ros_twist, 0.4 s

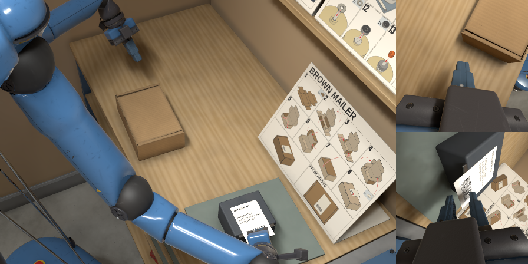R 330 -633 98, 65 34 -68, 39 62 68, 27. L 631 48 136, 2 -56 -83, -96 22 -17, 0. Base. Camera -300 -894 1255, 53 39 -75, 60 -80 1

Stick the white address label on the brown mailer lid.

right_twist: {linear: {x: 0.009, y: 0.014, z: -0.014}, angular: {x: 0.01, y: 0.00, z: 0.01}}
right_gripper: {position: 0.027}
left_twist: {linear: {x: 0.000, y: 0.000, z: 0.000}, angular: {x: 0.00, y: 0.00, z: 0.00}}
left_gripper: {position: 0.000}
cmd_vel: {linear: {x: 0.000, y: 0.000}, angular: {z: 0.000}}
